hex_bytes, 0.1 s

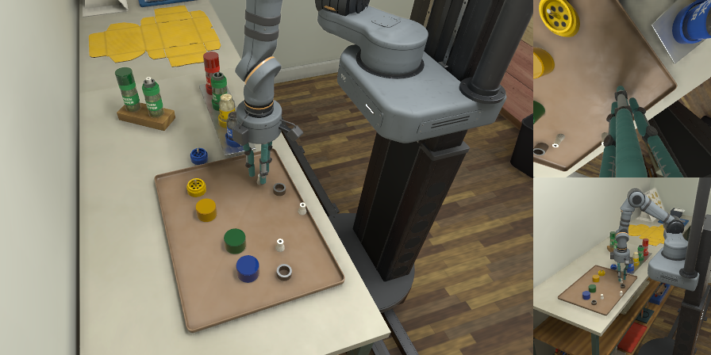R -17 727 728, 0 100 1, -31 -1 95, 28. Base. Camera 766, 0 71 70, 100 0 0

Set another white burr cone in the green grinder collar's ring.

801800808800800800C89800800800
